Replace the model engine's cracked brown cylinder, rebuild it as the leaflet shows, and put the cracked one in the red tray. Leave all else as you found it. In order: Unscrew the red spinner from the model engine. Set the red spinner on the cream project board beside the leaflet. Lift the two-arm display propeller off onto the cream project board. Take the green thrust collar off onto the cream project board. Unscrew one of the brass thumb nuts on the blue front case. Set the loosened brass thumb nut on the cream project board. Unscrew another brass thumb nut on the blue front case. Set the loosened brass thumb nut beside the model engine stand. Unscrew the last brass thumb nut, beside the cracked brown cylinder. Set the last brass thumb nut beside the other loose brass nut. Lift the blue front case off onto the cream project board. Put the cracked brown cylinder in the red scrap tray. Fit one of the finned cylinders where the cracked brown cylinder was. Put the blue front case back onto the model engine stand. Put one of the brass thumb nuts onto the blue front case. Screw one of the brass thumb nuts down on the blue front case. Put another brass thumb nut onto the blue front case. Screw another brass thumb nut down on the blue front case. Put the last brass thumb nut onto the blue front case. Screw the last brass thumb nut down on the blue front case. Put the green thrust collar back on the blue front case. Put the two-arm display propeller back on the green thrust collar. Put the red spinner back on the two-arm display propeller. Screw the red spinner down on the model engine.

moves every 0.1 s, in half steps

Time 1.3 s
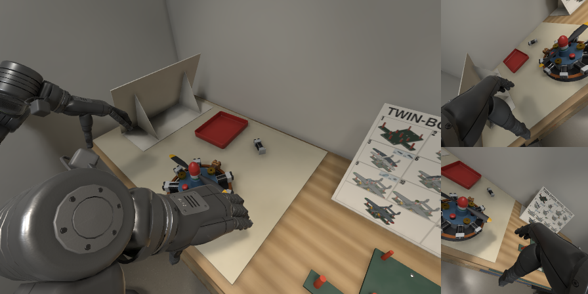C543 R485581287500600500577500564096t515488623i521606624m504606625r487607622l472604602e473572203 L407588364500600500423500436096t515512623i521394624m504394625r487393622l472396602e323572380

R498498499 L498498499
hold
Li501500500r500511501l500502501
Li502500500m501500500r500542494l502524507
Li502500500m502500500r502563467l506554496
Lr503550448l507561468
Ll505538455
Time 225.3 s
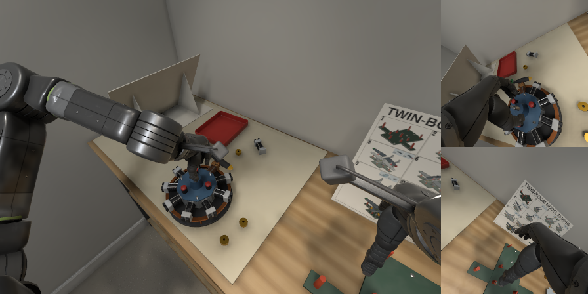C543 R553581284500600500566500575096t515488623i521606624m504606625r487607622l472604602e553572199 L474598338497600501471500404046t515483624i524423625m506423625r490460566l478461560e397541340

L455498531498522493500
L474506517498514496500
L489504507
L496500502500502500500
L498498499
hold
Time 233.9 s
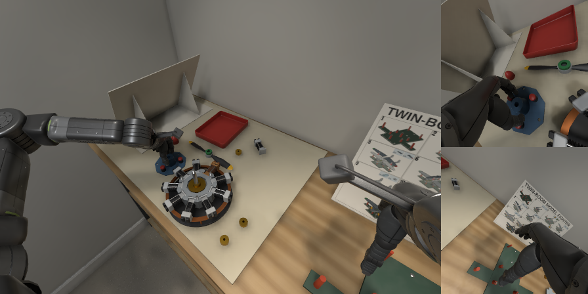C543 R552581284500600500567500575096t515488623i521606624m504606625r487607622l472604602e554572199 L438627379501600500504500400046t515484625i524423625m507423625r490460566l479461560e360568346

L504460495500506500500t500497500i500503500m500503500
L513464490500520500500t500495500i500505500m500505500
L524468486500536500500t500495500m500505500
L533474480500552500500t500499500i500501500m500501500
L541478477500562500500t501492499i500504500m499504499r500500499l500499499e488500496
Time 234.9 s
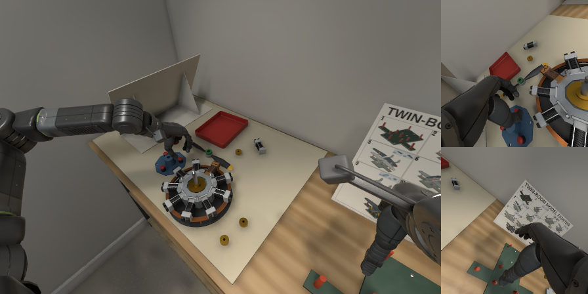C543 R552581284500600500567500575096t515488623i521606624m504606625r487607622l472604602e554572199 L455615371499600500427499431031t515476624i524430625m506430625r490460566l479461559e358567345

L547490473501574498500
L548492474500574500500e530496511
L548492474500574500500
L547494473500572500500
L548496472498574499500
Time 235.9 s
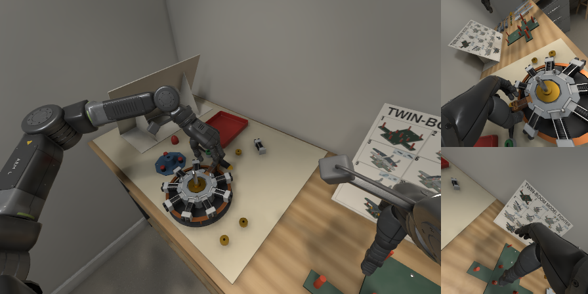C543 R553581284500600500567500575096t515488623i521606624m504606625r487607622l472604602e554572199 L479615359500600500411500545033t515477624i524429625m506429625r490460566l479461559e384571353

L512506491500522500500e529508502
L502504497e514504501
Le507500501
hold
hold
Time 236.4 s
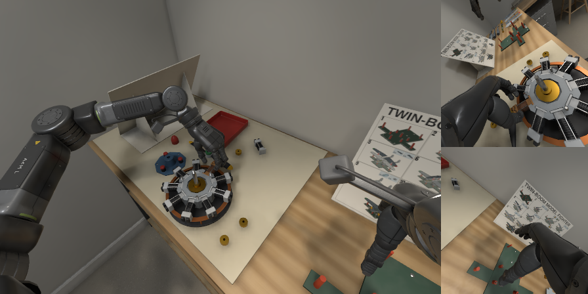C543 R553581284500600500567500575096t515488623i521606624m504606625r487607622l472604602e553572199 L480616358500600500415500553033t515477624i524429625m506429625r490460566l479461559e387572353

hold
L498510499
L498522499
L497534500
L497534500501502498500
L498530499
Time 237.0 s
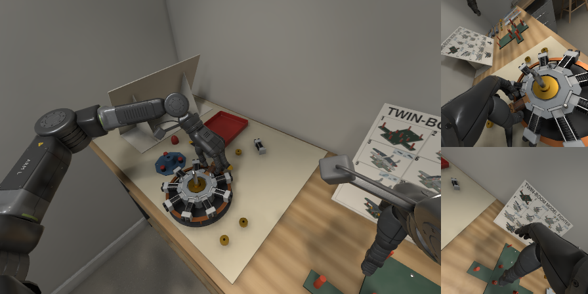C543 R553581284500600500567500575096t515488623i521606624m504606625r487607622l472604602e553572199 L480622358500600500415500553033t515477624i524429625m506429625r490460566l479461559e387575353

L500518497
L500506497
hold
hold
Lt500496500i500504500m500504500
hold
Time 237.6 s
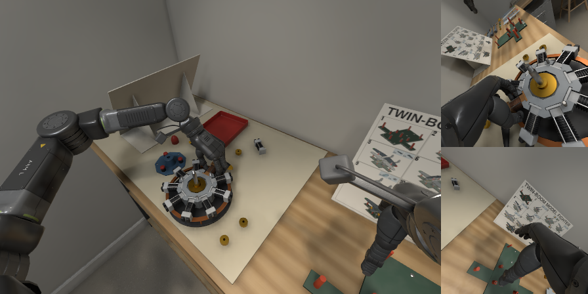C543 R553581284500600500566500575096t515488623i521606624m504606625r487607622l472604602e553572199 L480625358500600500416500554032t515476624i524430625m506430625r490460566l479461559e387576354

Lt500496500i500504500m500504500
Lt500497500i500504500m500504500
Lt500497500i500504500m500504500
Lt500497500i500504500m500505500
Lt500501500i500504500m499500500
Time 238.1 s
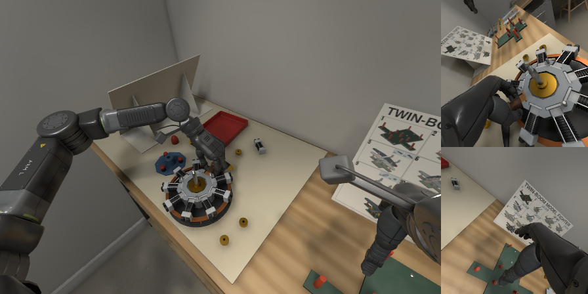C543 R553581284500600500567500575096t515488623i521606624m504606625r487607622l472604602e553572199 L480624358500600500416500554022t515472624i524436625m506436625r490460566l479461559e387576354

Lt500495499i500502500m500502499r500500499
Lt501487497i499504499m500504498r500500497l500500498
Lt501482495i499506498m500507497
Li499507497r500500497l500500497
Lt502483495i499508497m499509497r500500497
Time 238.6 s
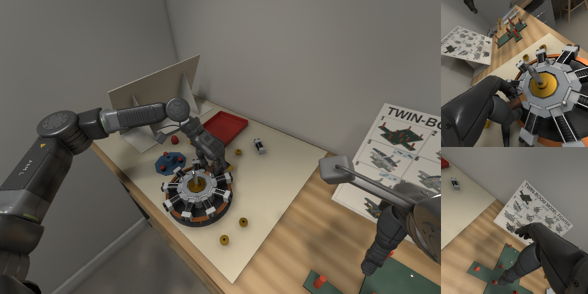C543 R553581284500600500567500575096t515488623i521606624m504606625r487607622l472604602e553572199 L480625358500600500416500554019t515470624i524437625m506436625r490460564l479461557e387576354

Lt502484495r500500497l501499498
Lr500500497l501499498
Lr500500497l500499498
L498496499
L498488499i499508498r500499497l500500498
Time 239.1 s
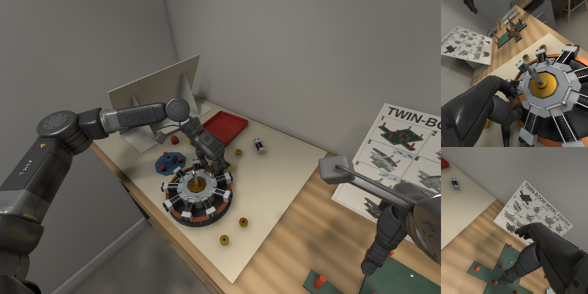C543 R553581284500600500567500575096t515488623i521606624m504606625r487607622l472604602e553572199 L480625358500600500416500554018t515470624i523437625m506437625r490460559l479459554e387576354

L498476499
L500458497m500508497l500499498e505476497
L497444500500498500500
L490440510500496500500r499499499
L477444523500494500500
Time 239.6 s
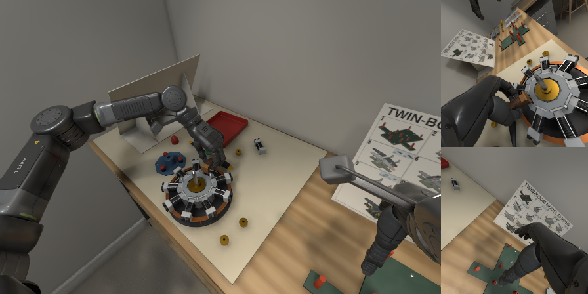C543 R553581284500600500567500575096t515488623i521606624m504606625r487607622l472604602e553572199 L480614359500600500415500553018t516470624i524437625m506437625r490459557l478458551e387571353

L459444542500490500500
L445442556500486500500t501484495r500498499
L435442569500482500500e465484496
L432446574500482500500e472482493
L429452574499482502500e475486493
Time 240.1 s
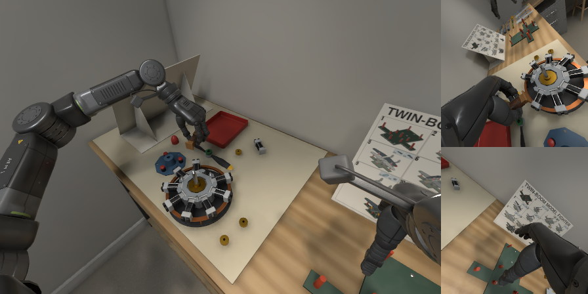C543 R552581284500600500566500575096t515488623i521606624m504606625r487607622l472604602e553572199 L466601373501600500409501542018t516470624i524437625m506437625r490457556l478458551e379568351

L429458574500482503500e479492494
L438468566502484501500e485494496
L449478554502486501500
L463490537500490500500
L478498521500494500500
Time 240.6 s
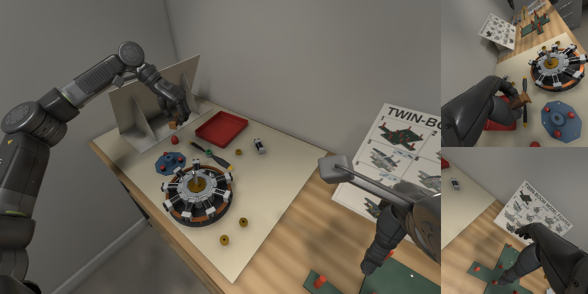C543 R552581284500600500566500575096t515488623i521606624m504606625r487607622l472604602e553572199 L453594388500600500405500530018t516470624i524437625m506437625r490457556l478458551e374567350

L492502507
hold
hold
hold
hold
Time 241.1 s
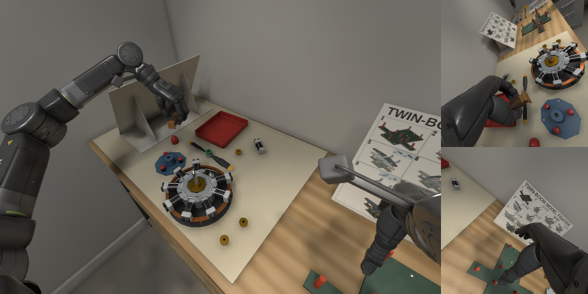C543 R552581284500600500567500575096t515488623i521606624m504606625r487607622l472604602e553572199 L451595390500600500404500529018t516470624i524437625m506437625r490457556l478458551e374567350

B501501496
B503504484
B506509466
B509513449
B511516437
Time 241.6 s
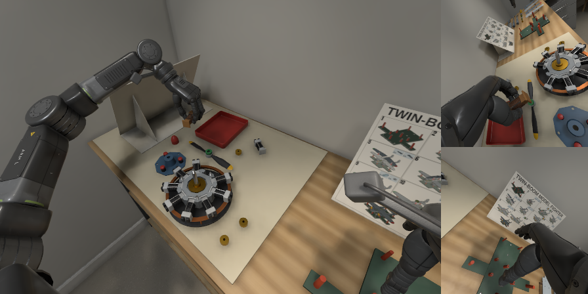C543 R557581274500600500574500567096t515488623i521606624m504606625r487607622l472604602e550572192 L467594390500600500408500539018t516470624i524437625m506437625r490457556l478458551e384567358

B512517431
B512517431
L497496498 B511515438
B510513448
B507510462
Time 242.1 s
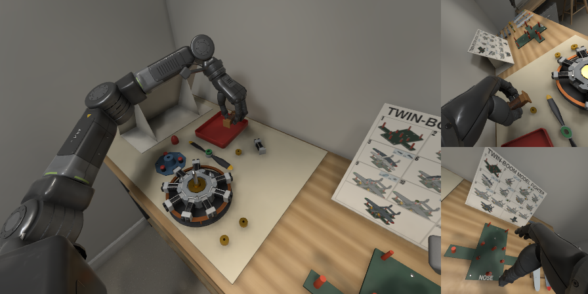C543 R563581253500600500587500549096t515488623i521606624m504606625r487607622l472604602e538572173 L501595386500600500419500558018t516470624i524437625m506437625r490457556l478458551e414567373

B503505480
hold
hold
hold
hold
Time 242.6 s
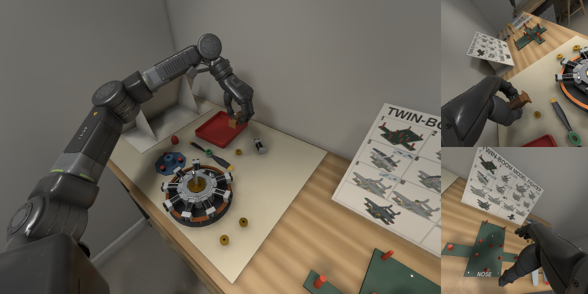C543 R563581251500600500588500547096t515488623i521606624m504606625r487607622l472604602e535572171 L504594385500600500420500560018t516470624i524437625m506437625r490457556l478458551e418567374

hold
hold
hold
hold
L496502505500498500500
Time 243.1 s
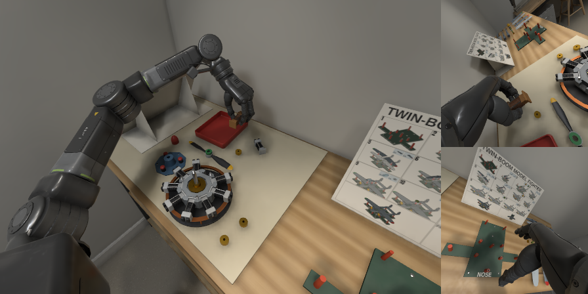C543 R563581251500600500588500548096t515488623i521606624m504606625r487607622l472604602e535572171 L504595385500600500420500560018t516470624i524437625m506437625r490457556l478458551e418567374

L493508515500494500500
L485518532500490500500
L478528547500484500500
L471540566500478500500
L468548576500476500500
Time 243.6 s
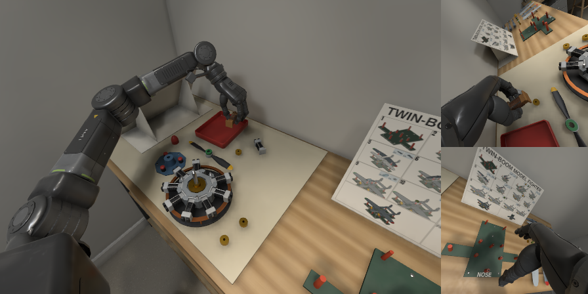C543 R563581251500600500588500548096t515488623i521606624m504606625r487607622l472604602e535572171 L500601395500600499414500551018t516470624i524437625m506437625r490457556l478458551e415571375

L467552584501474498500e482520506
L467554584501472498500e489518507
L466554582502472501500e496518505
L466554578502474501500e503520505
L472548567501478498500
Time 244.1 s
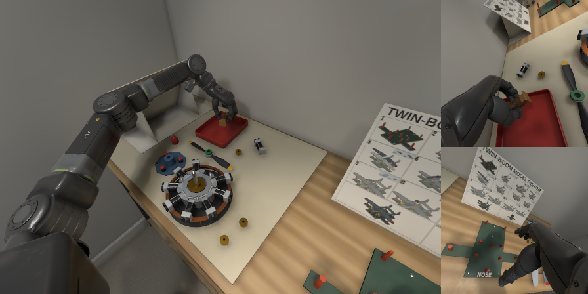C543 R563581251500600500588500548096t515488623i521606624m504606625r487607622l472604602e535572171 L492615416500600499404500529018t516470624i524437625m506437625r490457556l478458551e412576377

L476544553501484498500
L487530533501490498500
L493520515502494501500
L498508503
L498500499
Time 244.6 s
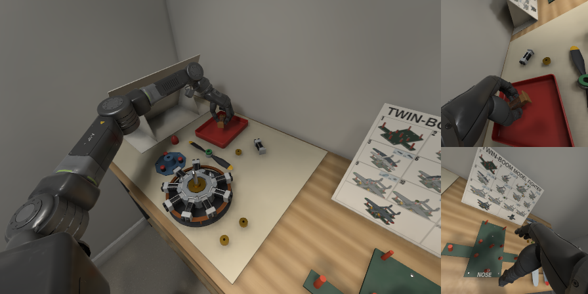C543 R563581251500600500588500548096t515488623i521606624m504606625r487607622l472604602e535572171 L488623425500600500402500520018t516470624i524437625m506437625r490457556l478458551e413579377

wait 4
L501494496
hold
hold
hold
L497506500
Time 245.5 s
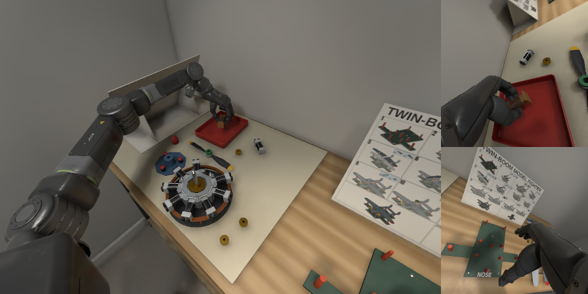C543 R563581251500600500588500548096t515488623i521606624m504606625r487607622l472604602e535572171 L489623425500600500402500520018t516470624i524437625m506437625r490457556l478458551e413579377

L496516502
L496528502
L498532499
L500530497
L500524497
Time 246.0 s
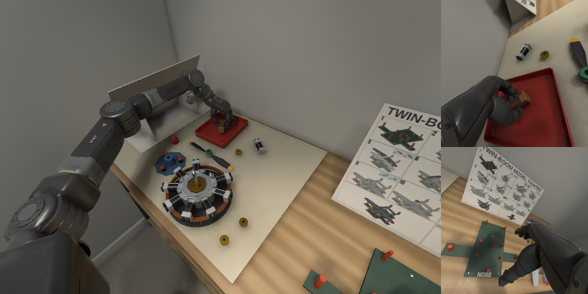C543 R563581251500600500588500548096t515488623i521606624m504606625r487607622l472604602e535572171 L488631425500600500402500520018t516470624i524437625m506437625r490457556l478458551e413582377

L498516496
L498508496t500488497i499507498m500506498
Lt500496499i500502499m500502499
L498498499t500501500i500499500m500499500
Lt500501500i500498500m500499500
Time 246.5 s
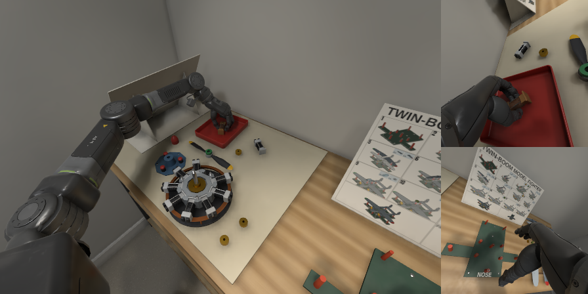C543 R563581251500600500588500548096t515488623i521606624m504606625r487607622l472604602e535572171 L488633425500600500402500520021t515472624i524436625m507436625r490457556l478458551e413583377

Lt500501500i500498500m500498500
L500496497t500502500i500498500m500498500
Lt500506500i500494500m500494500r500501501l500501501
Lt500511500i500489500m500489500r500501502l500502504
Lt500509500r500502506l500501503
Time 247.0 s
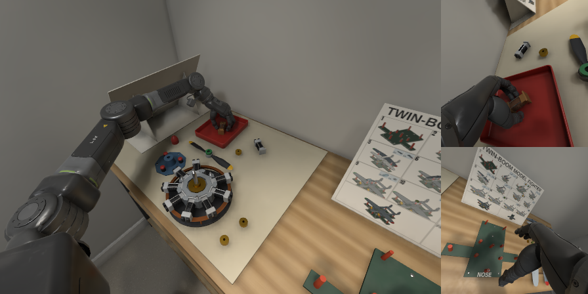C543 R563581251500600500588500548096t515488623i521606624m504606625r487607622l472604602e535572171 L488633425500600500402500520039t515480624i524426625m507427625r490458558l478460554e413584377

Lr500501504l501501505
Lr500501507l501501504
Ll501501504
Lr500501503
Lr500500502
Lr500500501l500500501
hold
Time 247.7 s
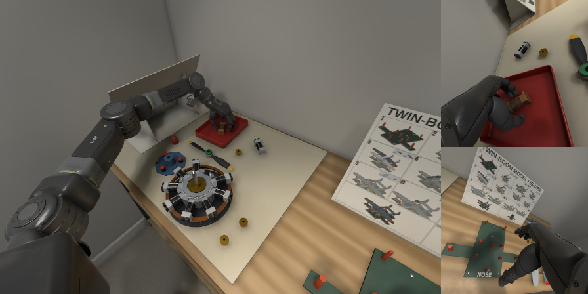C543 R563581251500600500588500548096t515488623i521606624m504606625r487607622l472604602e535572171 L488633425500600500402500520045t515483624i524423625m507423625r490460566l479461560e413583377

hold
L500484497
L500470497
L500452497
L502444494500498500500t500498500i500502500m500501500e507472498
L512448484500492500500t500495500m500502500l500500499
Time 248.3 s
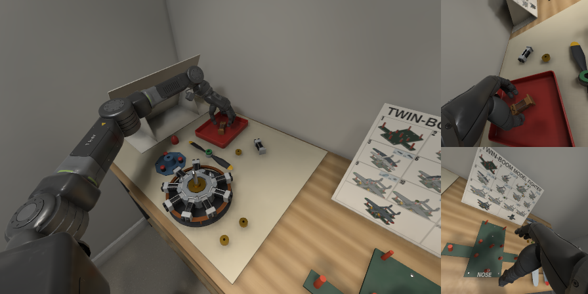C543 R563581251500600500588500548096t515488623i521606624m504606625r487607622l472604602e535572171 L488627425500600500402500520045t515483624i524423625m507423625r490460566l478461560e413580377

L528460471500486500500t500498500l501500500
L549476454500478500500t500495500i500502500m500503500r500500499l501500499
L566484440500472500500t500501500i500500501m499500500r500501500l501500500
L577494428500466500500i500499500m500499500r500500501
L585498422500462500500i500499500r500500501e517478495
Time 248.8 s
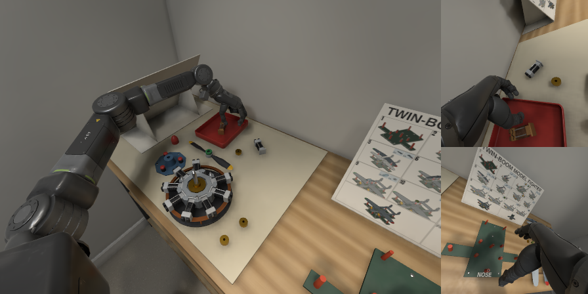C543 R563581251500600500588500548096t515488623i521606624m504606625r487607622l472604602e535572171 L502620414500600500400500500040t515480624i524425626m506425625r490460566l479461559e411576377

L585506422500460500500e533472493
L584510423501462498500e543474491
L573514433501466498500e547476489
L560516443498472499500e548480487
L540518463498480499500
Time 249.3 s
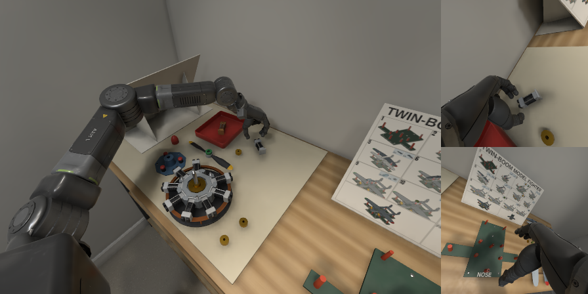C543 R563581251500600500588500548096t515488623i521606624m504606625r487607622l472604602e535572171 L520623398500600501404500472042t515481624i524425626m507425625r490460566l479461559e422570374

L523514477498488499500
L509508489500494500500
L501500496
hold
hold
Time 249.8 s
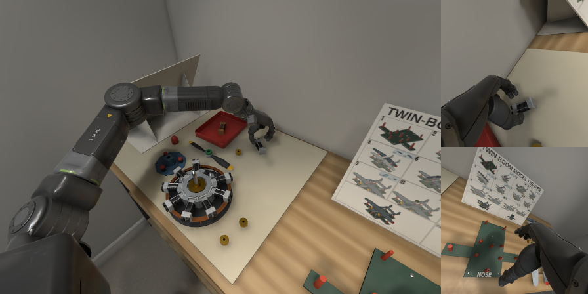C543 R563581251500600500588500548096t515488623i521606624m504606625r487607622l472604602e535572171 L525625394500600500407500464042t515481624i524425626m507425625r490460566l479461559e425569373

hold
hold
L497498500
hold
hold
L498498499
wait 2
L498508499
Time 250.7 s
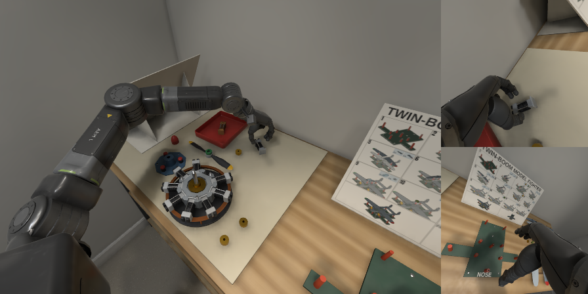C543 R563581251500600500588500548096t515488623i521606624m504606625r487607622l472604602e535572171 L525626394500600500407500464042t515481624i524425626m507425625r490460566l479461559e424569373

L498520499
L497532498
L498534499
L498526499
L498516499
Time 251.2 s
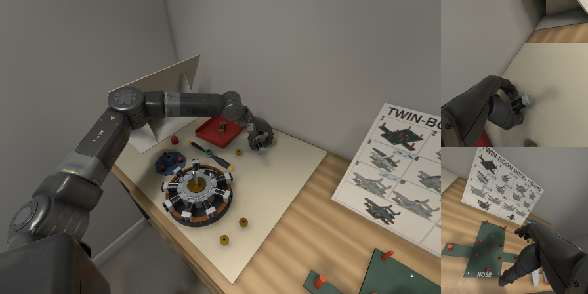C543 R563581251500600500588500548096t515488623i521606624m504606625r487607622l472604602e535572171 L525633394500600500407500464042t515481624i524425626m507425625r490460566l479461559e425572374

L500506497
hold
hold
Lt500497500i500503500m500503500
Lt500495500i500505500m500505500
Li500506500
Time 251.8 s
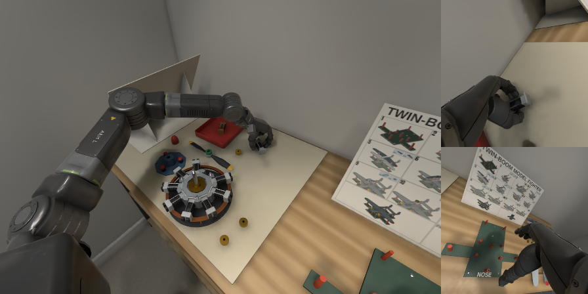C543 R563581251500600500588500548096t515488623i521606624m504606625r487607622l472604602e535572171 L525634394500600500407500464035t515478624i524428626m507428625r490460566l479461559e425573374

Lt500496500i500506500m500505500
Lt500496500i500506500m500505500
Li500506500m500505500
Lt500496500i500506500m500505500
Lt500496500i500506500m500505500
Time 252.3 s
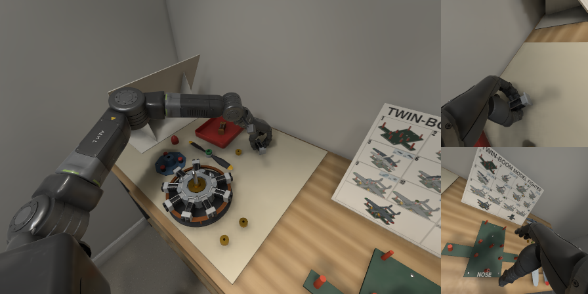C543 R563581251500600500588500548096t515488623i521606624m504606625r487607622l472604602e535572171 L525634394500600500407500464022t516473624i524437626m507435626r490460566l479461559e425573374

Lt500501500i500506500m499500500
Lt500494499i499503499m499503499r500500499
Lt501481494i498508496m499509496r500500497l500499498
Lt503468488i498513494m500514493l500500497
Lt504466486i498516494m500516493r500500497
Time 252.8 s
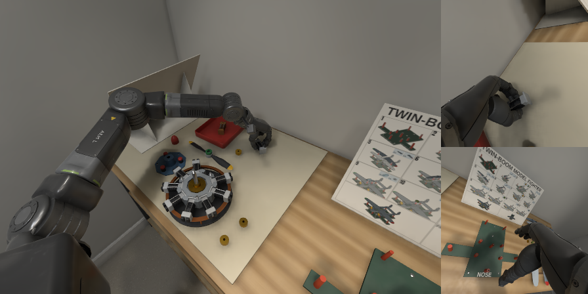C543 R563581251500600500588500548096t515488623i521606624m504606625r487607622l472604602e535572171 L525634394500600500407500464018t516471624i524440625m507437625r490460564l479461557e425573374

Lt503468487r500500497l501500498
Li497516494r500500497l501499498
Lr500500497l501499498
Lr500500497l500500498
hold
L497492498r500499497l500500498
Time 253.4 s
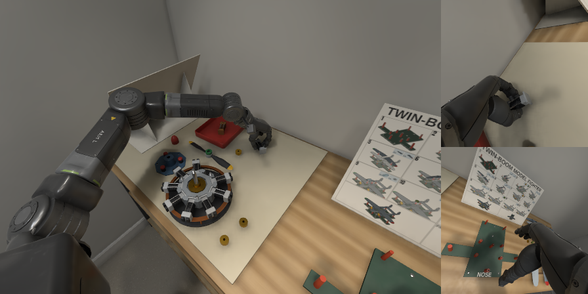C543 R563581251500600500588500548096t515488623i521606624m504606625r487607622l472604602e535572171 L525634394500600500407500464017t516471624i524440625m507437625r490460559l479460554e425573374

L497482498
L499468492
L498452480t503472489i497515494m498514494r499499499l500499499
L497440459t502478493i498512496m498511496e492468497
L494430437r500499499l500499499e492458491
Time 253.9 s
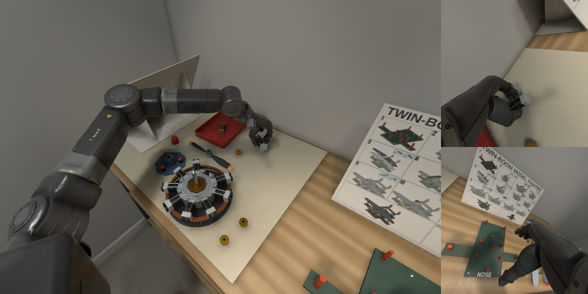C543 R563581251500600500588500548096t515488623i521606624m504606625r487607622l472604602e535572171 L524627392500600500407500464018t516471624i524439625m507437625r490459557l479460552e423569374

L493424418r500499499l500499499e490456490
L491428411t503476491m499512494e491458488
L495424407t503472490i497514495m499513494r500499499
L493430403t503469488i497516494m500515493
L493432403t503468487i497517493m500515493
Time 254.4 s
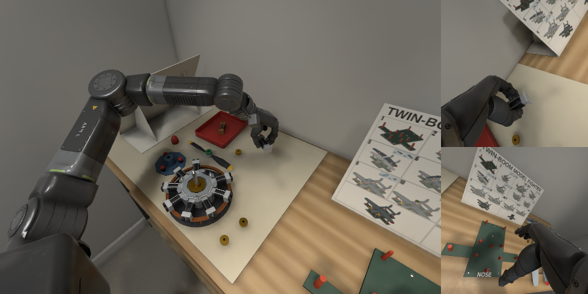C543 R563581251500600500588500548096t515488623i521606624m504606625r487607622l472604602e535572171 L523607368500600500407500464018t516471624i524439625m506437625r490457556l478458551e421558371

L491434401
L492442407e512460479
L494456421e512462479
L494470439e511472483
L495486458e509484489
